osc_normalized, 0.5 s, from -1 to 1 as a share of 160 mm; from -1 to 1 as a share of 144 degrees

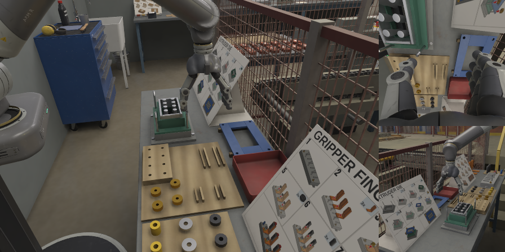R 671 10 1015, 0 -5 -100, 98 -22 1, 132, tips 0 -75 181, 30 80 181, 0 81 181, -30 79 181. Base. Camera 340 -745 1427, 29 80 -53, 93 -36 -4

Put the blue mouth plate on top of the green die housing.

[0.578, -0.359, -0.193, 0.013, -0.001, 0.000, -0.97, 0.000, -0.129, -0.042, 0.000, 0.052, -0.021, 0.000, 0.052, -0.021, 0.000, 0.057, -0.020, 0.000, 0.000, 0.000]
